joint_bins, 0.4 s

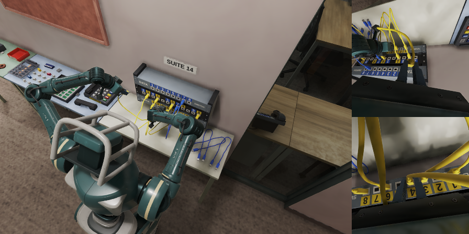R joints 115 2 -126 95 61 -58 108, 567 15 901, 73 -1 -68, 0 100 0, 22. L joints 133 59 -100 116 104 -79 34, 444 204 1108, 48 -21 -85, 41 91 0, 14. Torso joints 307. Base. Camera -128 -345 1929, 54 23 -81, 44 -90 4

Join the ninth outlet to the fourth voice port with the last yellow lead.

152 135 140 160 142 113 135 50 127 129 128 129 127 129 128 0 130 128 128 128
